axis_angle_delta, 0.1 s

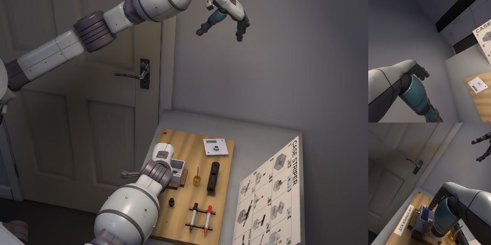R 727 -29 90, 16 40 -90, 34 84 43, 24, tips 21 26 153, 23 86 154, 9 55 85. L 939 194 478, -16 34 -93, -99 -4 15, 119, tips 21 14 152, 30 -130 154, 6 -130 154. Base. Camera 548 -1090 1157, 17 76 -63, 98 -17 6

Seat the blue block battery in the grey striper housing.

right position: 0.1 0.2 -0.1; rotation: 1.00 0.01 0.00 0.5; gripper: 0.9; thumb: 0.1 0.6 -0.1; index: 0.0 0.0 0.0; middle: 0.0 0.0 0.0
left position: 0.0 0.1 0.0; thumb: 0.0 0.0 0.0
base: 0.0 0.0 0.0
